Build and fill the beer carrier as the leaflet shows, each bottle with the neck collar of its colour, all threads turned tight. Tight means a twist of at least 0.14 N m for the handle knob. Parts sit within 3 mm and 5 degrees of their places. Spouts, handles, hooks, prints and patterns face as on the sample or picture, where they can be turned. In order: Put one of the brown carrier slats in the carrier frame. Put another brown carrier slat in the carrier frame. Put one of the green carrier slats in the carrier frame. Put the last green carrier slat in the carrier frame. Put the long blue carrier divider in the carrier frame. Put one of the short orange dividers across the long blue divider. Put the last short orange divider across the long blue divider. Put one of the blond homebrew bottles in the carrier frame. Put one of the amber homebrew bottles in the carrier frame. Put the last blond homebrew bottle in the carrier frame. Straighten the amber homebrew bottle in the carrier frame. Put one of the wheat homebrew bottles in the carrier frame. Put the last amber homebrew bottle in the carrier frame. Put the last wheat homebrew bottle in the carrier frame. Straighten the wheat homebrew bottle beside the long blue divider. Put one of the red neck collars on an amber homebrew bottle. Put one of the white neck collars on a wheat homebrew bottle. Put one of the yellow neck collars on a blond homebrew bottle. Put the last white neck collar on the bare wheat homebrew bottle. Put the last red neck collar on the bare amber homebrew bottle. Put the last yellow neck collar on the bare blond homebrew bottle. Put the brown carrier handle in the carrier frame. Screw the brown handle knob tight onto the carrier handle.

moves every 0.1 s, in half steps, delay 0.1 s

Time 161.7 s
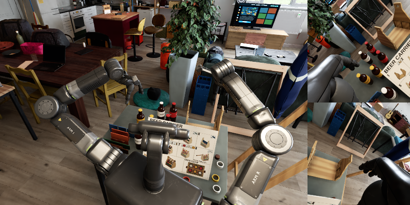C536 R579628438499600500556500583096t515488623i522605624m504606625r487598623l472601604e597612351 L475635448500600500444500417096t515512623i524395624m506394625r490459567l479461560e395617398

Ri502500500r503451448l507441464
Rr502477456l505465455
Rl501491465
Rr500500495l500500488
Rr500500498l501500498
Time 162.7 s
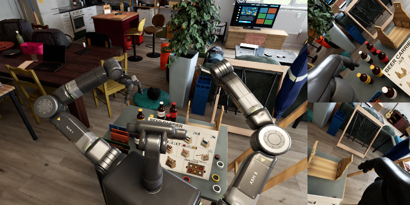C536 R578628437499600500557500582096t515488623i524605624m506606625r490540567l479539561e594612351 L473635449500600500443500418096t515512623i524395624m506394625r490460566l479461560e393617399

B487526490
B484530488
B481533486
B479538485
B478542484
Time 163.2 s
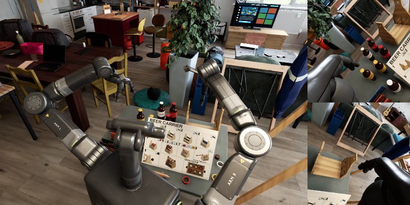C536 R566628436499600500560500580096t515488623i524605624m506606625r490540566l479539560e579612349 L462635452500600500440500420096t515512623i524395624m506394625r490460566l479461560e380617404

B476545482
B474549480
B472552479
B471554479
B470557478
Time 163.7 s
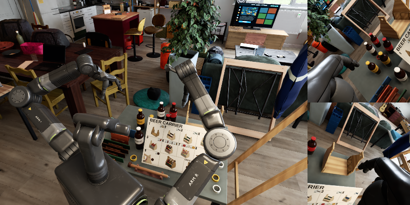C536 R543628435499600500566500575096t515488623i524605624m506606625r490540566l479539560e552612347 L441635458500600500434500424096t515512623i524395624m506394625r490460566l479461560e358617416

B469560476
B468561476
B467562475
B466563475
B465565474
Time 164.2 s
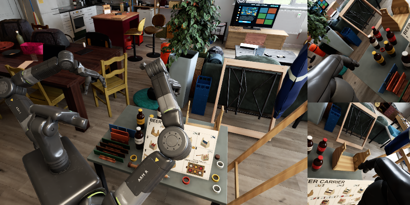C536 R516628435500600500572500569096t515488623i524605624m506606625r490540566l479539560e518612347 L416635468500600500428500431096t515512623i524395624m506394625r490460566l479461560e330617433

B465565474
B466565474
B467564475
B467563475
B467562475
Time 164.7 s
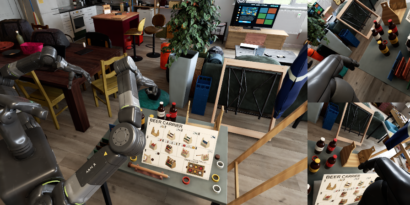C536 R486628439500600500579500562096t515488623i524605624m506606625r490540566l479539560e481612351 L390635480500600500422500438096t515512623i524395624m506394625r490460566l479461560e302617454

B468561475
B469559477
B469558477
B470555478
B472552480
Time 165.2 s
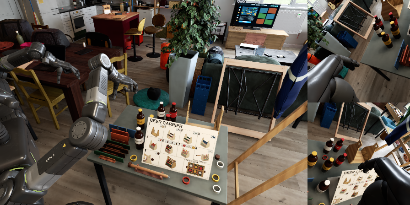C536 R461628444500600500584500555096t515488623i524605624m506606625r490540566l479539560e447612357 L369635494500600500416500445096t515512623i524395624m506394625r490460566l479461560e278617476

B474548481
B476545482
B478541483
B480538485
B482534486
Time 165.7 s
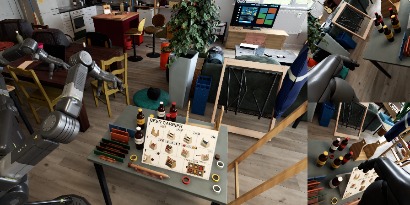C536 R441628449500600501587500549096t515488623i524605624m506606625r490540566l479539560e420612364 L353635506500600500413500451096t515512623i524395624m506394625r490460566l479461560e260616495

B484529489
B486525490
B489520492
B492516494
B494511496
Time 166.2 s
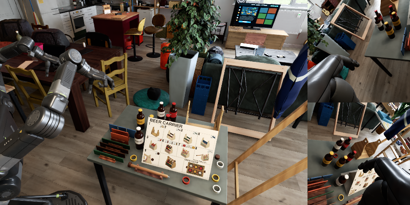C536 R431628453500600500589500546096t515488623i524605624m506606625r490540566l479539560e405612369 L344635513500600500411500454096t515512623i524395624m506394625r490460566l479461560e250616507

B497506497
B499503497
B501506491
B502514480
B503522467
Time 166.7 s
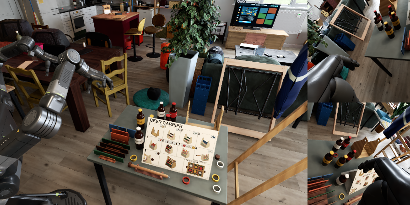C536 R430628453500600501590500543096t515488623i524605624m506606625r490540566l479539560e401612370 L345635515500600500410500457096t515512623i524395624m506394625r490460566l479461560e249616511

B504530457
B506537448
B508543439
B509548431
B509551426
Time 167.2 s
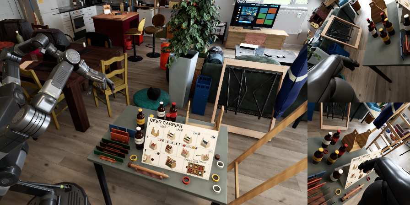C536 R432628448500600501597500526096t515488623i524605624m506606625r490540566l479539560e391612372 L360635525500600500403500474096t515512623i524395624m506394625r490460566l479461560e265617536

B510553423
B511555420
B511554421
B510554422
B509551426
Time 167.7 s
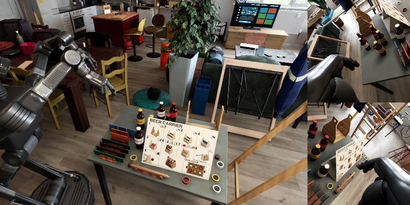C536 R436628439500600501600500497096t515488623i524605624m506606625r490540566l479539560e374612377 L389635533500600500400500503096t515512623i524395624m506394625r490460566l479461560e300617570

B509547431
B508543437
B507539444
B505531455
B504524466
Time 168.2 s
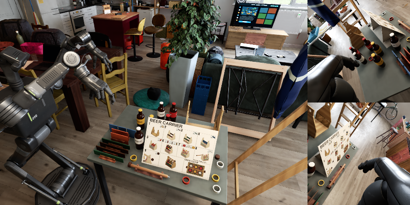C536 R437628431500600501596500474096t515488623i524605624m506606625r490540566l479539560e361612385 L414635533500600500404500526096t515512623i524395624m506394625r490460566l479461560e337616591

B502517476
B501508488
B500503496
B498503498
B497506495
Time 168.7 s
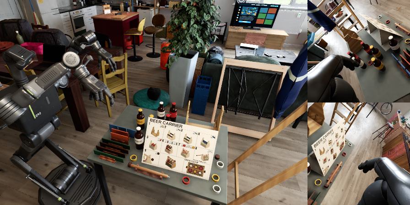C536 R437628428500600501595500468096t515488623i524605624m506606625r490540566l479539560e358612389 L420635532500600500405500532096t515512623i524395624m506394625r490460566l479461560e350616595

B496510491
B494514487
B492518484
B491521482
B491524480
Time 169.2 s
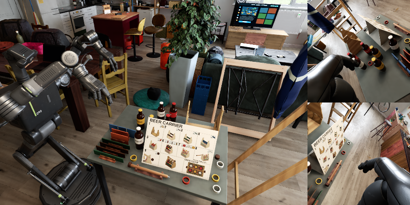C536 R434628431500600501593500464096t515488623i524605624m506606625r490540566l479539560e355612394 L422635535500600500407500536096t515512623i524395624m506394625r490460566l479461560e354617601

B490527477
B488531473
B486534470
B485536468
B485539466
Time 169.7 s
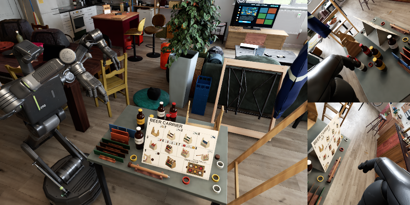C536 R429628436500600501589500455096t515488623i524605624m506606625r490540566l479539560e347612407 L427635541500600500411500545096t515512623i524395624m506394625r490460566l479461560e365617612

B484542464
B483545461
B482547459
B481550456
B480552455
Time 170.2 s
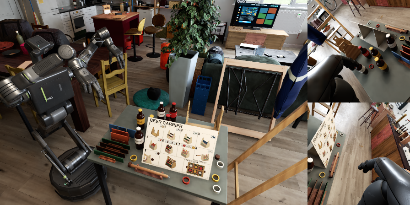C536 R422628445500600501582500443096t515488623i524605624m506606625r490540566l479539560e337612427 L435635549500600500418500557096t515512623i524395624m506394625r490460566l479461560e383617628

B479554453
B479555452
B479558449
B479559449
B477561447
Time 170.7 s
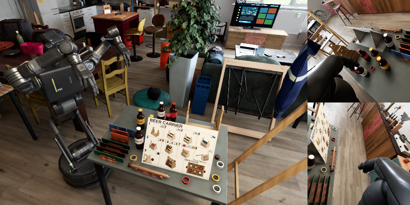C536 R415628457500600500570500429096t515488623i524605624m506606625r490540566l479539560e328612454 L446635558500600500430500571096t515512623i524395624m506394625r490460566l479461560e409617644

B477562446
B477563445
B476564445
B475566443
B476565443
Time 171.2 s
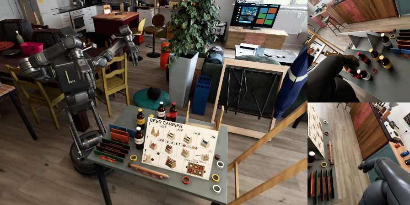C536 R410628472501600500554500416096t515488623i524605624m506606625r490540566l479539560e324612487 L461635564500600500446500584096t515512623i524395624m506394625r490460566l479461560e442617657

B476566442
B476566443
B476566444
B476566443
B476565443
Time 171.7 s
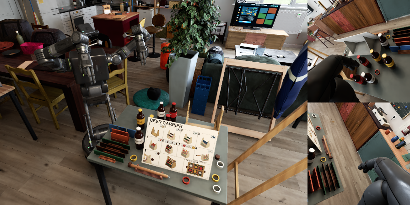C536 R409628489501600500535500406096t515488623i524605624m506606625r490540566l479539560e328612521 L478635568500600500464500593096t515512623i524395624m506394625r490460566l479461560e479617662

B476565444
B476564444
B477562446
B477562446
B478560449
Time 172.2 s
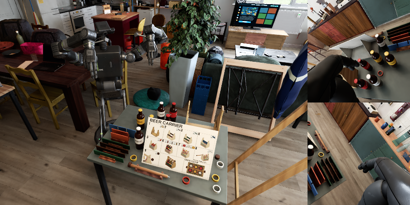C536 R410628505501600500515500401096t515488623i524605624m506606625r490540566l479539560e338612554 L494635568500600500485500599096t515512623i524395624m506394625r490460566l479461560e515617660

B478558450
B479557450
B479556451
B480553454
B481551456
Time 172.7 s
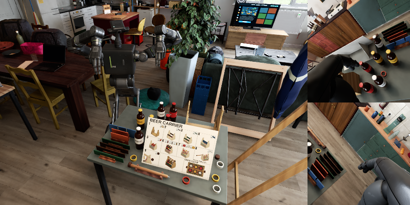C536 R415628519501600500497500400096t515488623i524605624m506606625r490540566l479539560e352612580 L509635566500600500503500600096t515512623i524395624m506394625r490460566l479461560e546616652

B482548458
B482546460
B483543463
B484540465
B485537467
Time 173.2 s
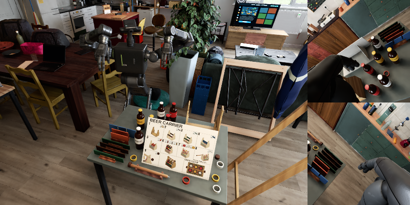C536 R420628529501600500482500402096t515488623i524605624m506606625r490540566l479539560e368612600 L521635561500600500518500598096t515512623i524395624m506394625r490460566l479461560e571616641

B487534470
B488531473
B489529475
B490525478
B491522480
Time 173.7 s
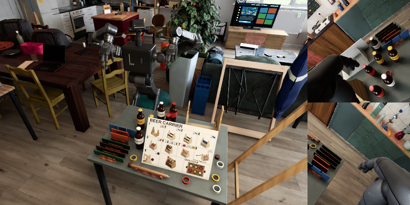C536 R425628536501600500471500404096t515488623i524605624m506606625r490540566l479539560e381612612 L528635557500600500528500596096t515512623i524395624m506394625r490460566l479461560e587616630

B492518484
B493516486
B495512490
B497508493
B498505496
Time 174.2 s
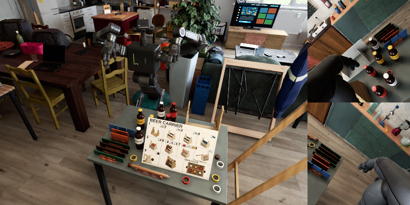C536 R428628539501600500466500406096t515488623i524605624m506606625r490540566l479539560e389612618 L532635555500600500533500594096t515512623i524395624m506394625r490460566l479461560e595616624

hold
hold
hold
B501501501
B503504507
